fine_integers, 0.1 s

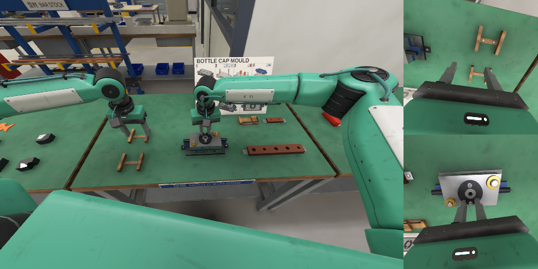R 523 70 90, 0 -1 -100, -35 94 0, 20. L 429 327 137, -1 0 -100, -22 98 1, 67. Camera 131 16 544, 63 11 -77, 17 -98 0
52344,6967,9000,5622,-30853,79,2034,42907,32738,13675,3441,-31150,-70,6711

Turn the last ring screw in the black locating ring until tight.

52418,6933,9032,8658,-30139,-44,439,42920,32716,13690,3442,-31153,-92,6711
